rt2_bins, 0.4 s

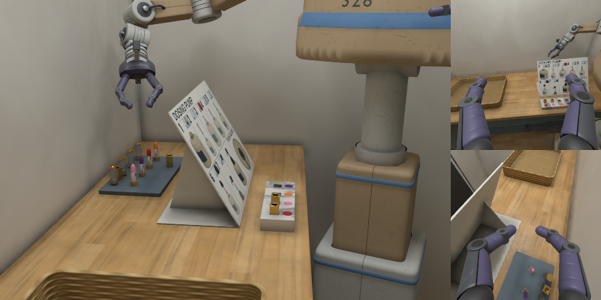R 276 -540 1112, 63 48 -61, 60 -80 -1, 31, tips 0 -24 146, 0 24 147. L 310 130 1329, 29 -95 -15, -96 -29 -3, 126, tips 0 75 146, 0 -74 147. Base. Camera 1201 169 1354, -85 -43 -30, -45 89 -1

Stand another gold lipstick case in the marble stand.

0 85 104 72 125 132 123 192 128 128 128 128 128 128 128 128 128 128 128 128 0 128 128 128 128 128 128 128 128 128
